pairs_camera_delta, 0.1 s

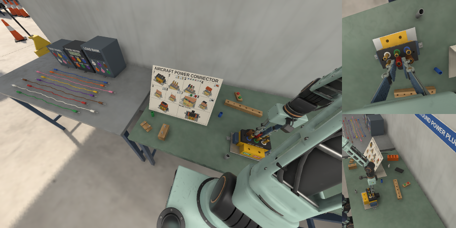R 460 95 582, -1 58 81, -94 -27 19, 21. Base. Camera 656, 0 -59 -81

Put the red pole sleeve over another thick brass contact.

position x=+0 y=+0 z=+0 rotation rx=+0.0 ry=+0.0 rz=+0.1 grip=+13
